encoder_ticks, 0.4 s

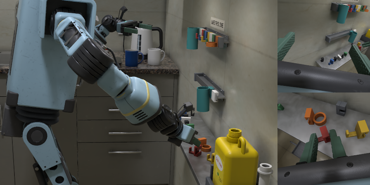R joints 5 82 -36 102 23 4 -136, 416 -445 58, 74 35 -58, 42 -91 0, 25. L joints 21 39 13 121 -82 58 -40, 456 264 370, 59 -80 -7, -80 -59 -9, 110. Torso joints 503. Base. Camera -166 -1626 572, 30 92 -25, 95 -30 2
2110,2977,1635,3211,2313,2091,499,25,2285,2488,2195,3426,1113,2707,1589,110,503,0,0,2048

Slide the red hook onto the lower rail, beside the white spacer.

1905,2844,1928,3285,2295,1894,476,25,2284,2488,2195,3426,1113,2707,1590,110,503,0,0,2048
